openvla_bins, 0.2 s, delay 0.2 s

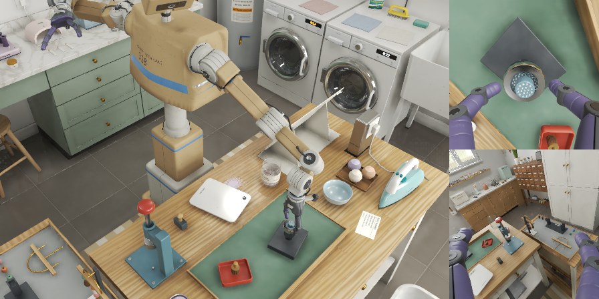R -600 -401 1580, 16 84 -52, -94 29 16, 126, tips 0 -74 146, 0 74 147. L 246 274 1596, -2 74 67, 29 65 -71, 60, tips 0 39 146, 0 -37 147. Base. Camera 1392, 2 -74 -67

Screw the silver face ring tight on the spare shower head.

128 128 128 128 128 128 255 128 128 128 128 128 128 129 124 127 126 112 111 148 128 127 128 128 128 128 128 128 128
